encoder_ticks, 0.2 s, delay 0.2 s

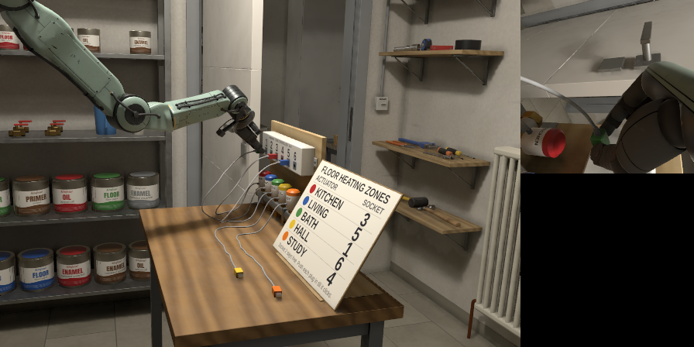R joints 12 38 64 34 -56 -95, 870 -78 222, 60 -27 -75, 47 88 6, 4, tips 20 41 148, 21 72 150, 8 55 75, -13 51 68. Torso joints 752. Base. Camera -440 -1237 504, 74 64 -21, 66 -75 3
2187,2479,2772,2436,1406,971,4,20,41,148,21,72,150,8,55,75,-13,51,68,752,0,0,2048

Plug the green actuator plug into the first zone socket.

2191,2493,2744,2449,1413,952,0,23,77,132,28,37,133,8,54,76,-13,51,68,752,0,0,2048
